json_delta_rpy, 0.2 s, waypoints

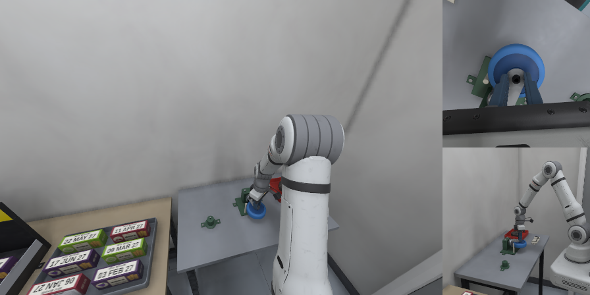R 500 -57 103, 0 0 -100, -68 73 0, 23. Camera 14 146 744, 86 -3 -52, -4 -100 0

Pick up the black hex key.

{"arm": {"position": {"x": 0.2, "y": 0.1, "z": 3.9}, "rotation": {"roll": 0.0, "pitch": 0.0, "yaw": 0.1}}}
